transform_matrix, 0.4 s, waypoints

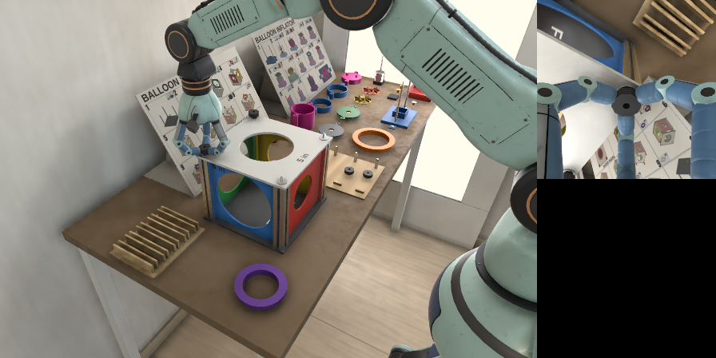R 609 -10 199, 0 0 -100, 100 0 0, 22, tips 0 -19 132, 17 9 132, -17 9 132. Base. Camera 101 562 690, 41 -68 -60, -86 -51 0
matrix: -0.005 1.000 -0.005 0.609 1.000 0.005 0.002 -0.010 0.002 -0.005 -1.000 0.199; gripper: 0.022; thumb: 0.000 -0.019 0.132; index: 0.017 0.009 0.132; middle: -0.017 0.009 0.132
base: 0.000 0.000 0.000

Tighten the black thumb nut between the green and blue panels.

matrix: 0.778 0.629 -0.002 0.609 0.629 -0.777 0.005 -0.010 0.001 -0.005 -1.000 0.201; gripper: 0.007; thumb: 0.000 -0.014 0.128; index: 0.008 0.005 0.127; middle: -0.008 0.004 0.127
